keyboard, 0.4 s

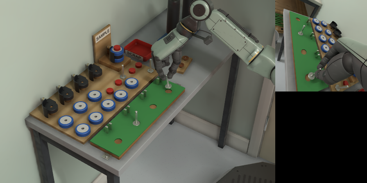R 99 981 1254, 4 100 1, -97 4 -26, 0, tips 20 46 148, 22 67 150, 8 54 76, -14 52 67. Base. Camera 1071, 0 64 77, 100 0 0

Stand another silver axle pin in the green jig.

> d6 f14 k1 j2 thumb 0 -1 1
